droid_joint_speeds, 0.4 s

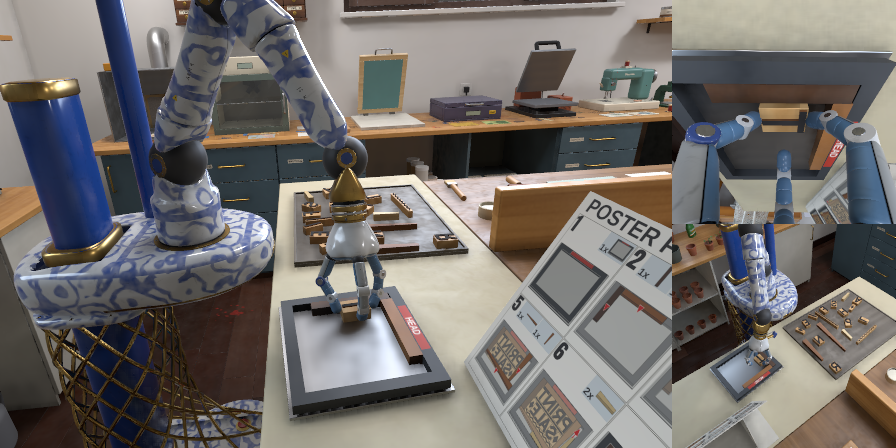R joints 36 26 5 123 -34 26 24, 383 -267 40, 2 -26 -96, 90 -41 13, 55, tips 0 -37 147, 31 18 146, -29 17 146. Torso joints 573. Base. Camera 298 -879 452, 8 92 -39, 99 -11 -4

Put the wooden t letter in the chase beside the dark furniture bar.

[-0.02, 0.01, -0.01, 0.01, -0.01, -0.02, 0.02, 0.59, 0.000, -0.012, 0.001, 0.012, 0.009, 0.002, -0.004, 0.002, 0.000, 0.000, 0.000, 0.000, 0.000]
